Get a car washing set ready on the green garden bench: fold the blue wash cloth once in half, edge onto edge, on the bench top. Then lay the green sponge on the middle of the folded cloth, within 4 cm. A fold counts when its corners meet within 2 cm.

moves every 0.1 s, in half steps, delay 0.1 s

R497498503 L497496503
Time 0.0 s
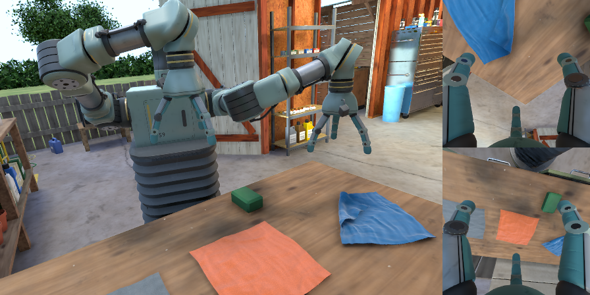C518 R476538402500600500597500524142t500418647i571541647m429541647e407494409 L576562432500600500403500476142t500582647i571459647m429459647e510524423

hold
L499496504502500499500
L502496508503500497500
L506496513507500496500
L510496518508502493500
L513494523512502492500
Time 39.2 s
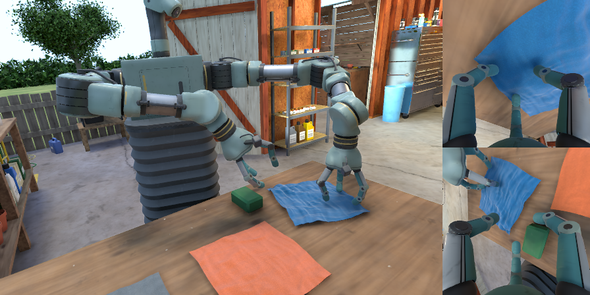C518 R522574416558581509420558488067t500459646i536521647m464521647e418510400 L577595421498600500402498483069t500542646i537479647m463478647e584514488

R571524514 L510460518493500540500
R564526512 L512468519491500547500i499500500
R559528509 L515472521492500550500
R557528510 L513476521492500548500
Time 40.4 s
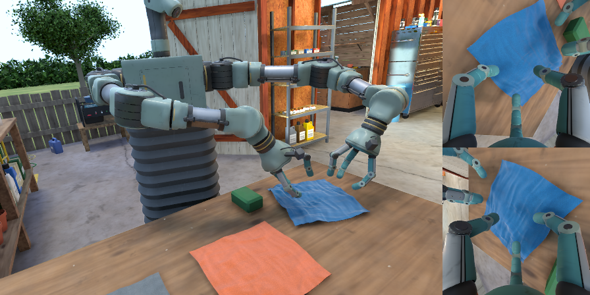C518 R546584420558581510420559487067t500459646i536521647m464521647e442521412 L580585426451587492415450485067t500542646i536479647m464479646e585516496

L497496503
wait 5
R489514505500496500500 L488510508498498501500
R481532508498494501500 L481528514498494501500
R474548510498492501500 L475544520498492501500
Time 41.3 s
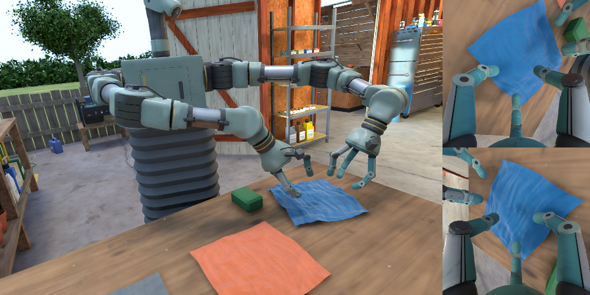C518 R546585420558581510420559487067t500459646i536521647m464521647e442522412 L580586426451587492415450485067t500542646i536479647m464479646e585516496

R473554508498490499500 L475550520
R479550506 L480548516
R485544505 L486542510500496500500
R492528502 L493528504
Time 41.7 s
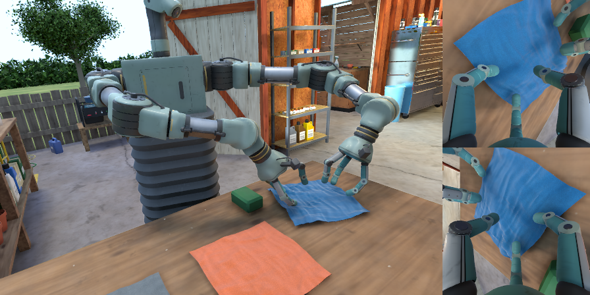C518 R542593421557581512421559482067t500459646i536521647m464521647e440527411 L577593429451586489415450482067t500542646i536479647m464479646e586519500

R494516502500500500500
L496504501
hold
hold
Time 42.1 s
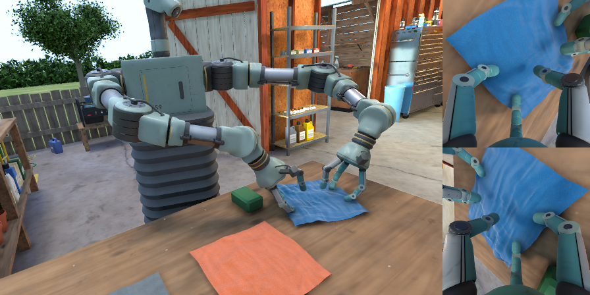C518 R542597421558581513421559482067t500459646i536521647m464521647e439530412 L576597429451586489416450481067t500542646i536479647m464479646e586520500

hold
R497496503
hold
hold
R499494502 L498496501
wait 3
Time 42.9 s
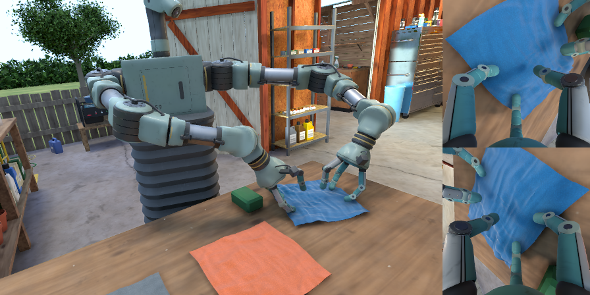C518 R542597421557581513421559482067t500459646i536521647m464521647e439530412 L576597429451586489416450481067t500542646i536479647m464479646e586520499

hold
R497502503 L496500501
R497506503 L496504501
R497510503 L496508501
R497512503 L497510503
R496512501 L497512503
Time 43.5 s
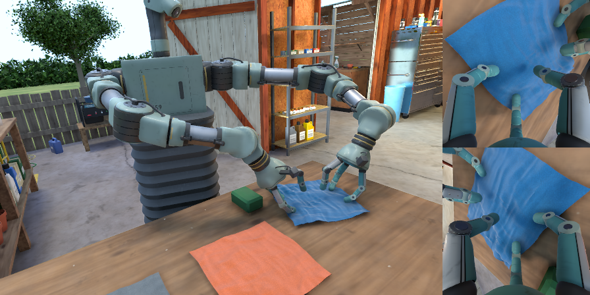C518 R542597422557581513421559482067t500459646i536521647m464521647e440530412 L576598429451586489416450481067t500542646i536479647m464479646e586521499

R496514501
R499514502i500502500
Lm500498501
Rm500504501 Li501498501
